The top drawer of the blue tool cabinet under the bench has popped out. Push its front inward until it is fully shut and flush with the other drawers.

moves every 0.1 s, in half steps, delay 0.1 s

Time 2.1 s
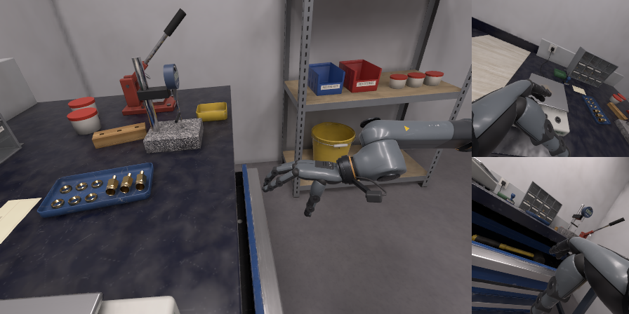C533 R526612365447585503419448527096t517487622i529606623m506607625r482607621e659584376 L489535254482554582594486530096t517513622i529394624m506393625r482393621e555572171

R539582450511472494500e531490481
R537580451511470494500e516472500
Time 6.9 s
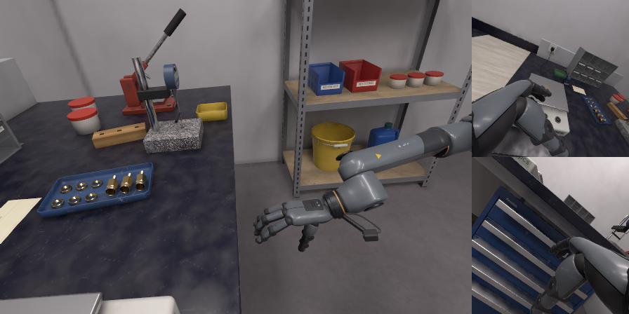C533 R519627352450587499413450497096t517487622i529606623m506608624r482607621e644582384 L489535254482554582594486530096t517513622i529394624m506393625r482393621e555572171

R519492501
R504498500
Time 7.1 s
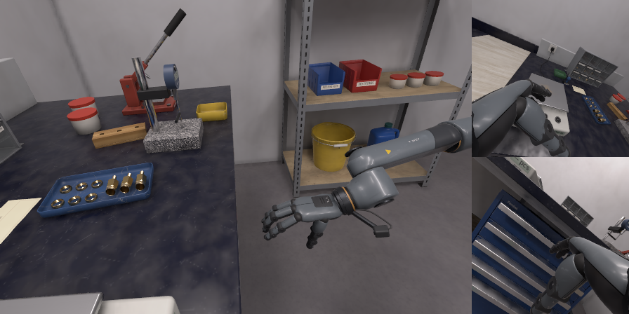C533 R523625352450587499413450497096t517487622i529606623m506608624r482607621e649578384 L489535254482554582594486530096t517513622i529394624m506393625r482393621e555572171

R500500500
hold
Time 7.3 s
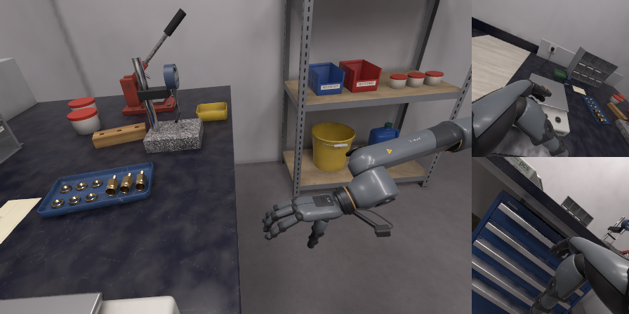C533 R523625352450587499413450497096t517487622i529606623m506608624r482607621e650578384 L489535254482554582594486530096t517513622i529394624m506393625r482393621e555572171

hold
hold
